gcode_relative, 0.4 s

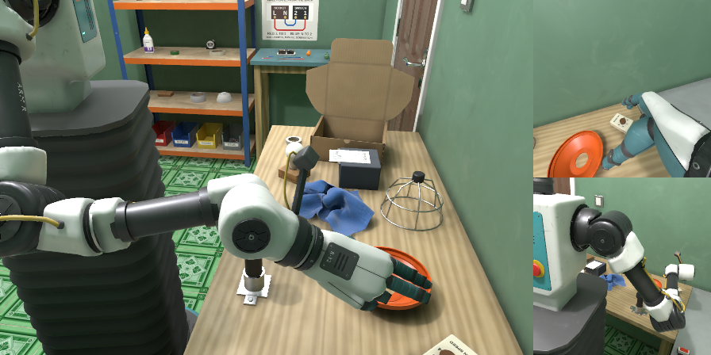R 556 -422 184, 54 47 -70, 70 -71 7, 96, tips 15 -12 123, 23 106 124, 6 106 125, -10 40 66, -21 39 60. Base. Camera 369 -822 574, 5 87 -49, 100 -6 -1

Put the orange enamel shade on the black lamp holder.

G91 G1 X5.4 Y14.9 Z-4.8 A8.2 B12.1 C-6.3 S96.0
